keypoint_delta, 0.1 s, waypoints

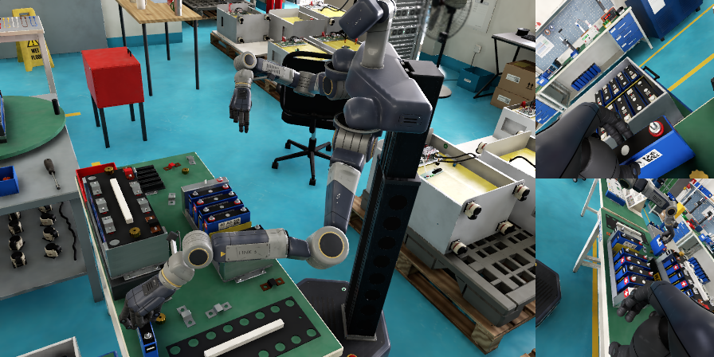R -47 729 1452, 0 100 0, -5 0 -100, 35, tips 15 22 125, 24 71 126, 6 72 125, -10 40 66, -22 39 60. L -251 862 669, -11 99 -5, 90 12 43, 29, tips 15 -23 125, 24 -66 126, 6 -67 125, -10 -40 66, -21 -38 59. Base. Camera 962, 3 55 83, 100 -6 0

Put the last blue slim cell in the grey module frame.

R500500501501500504500500495t500499500i500501500m500500500r500500499l500500500 L501497500484498492516503508t503465487i498515495m500516493r500500497l500499498 B499501500
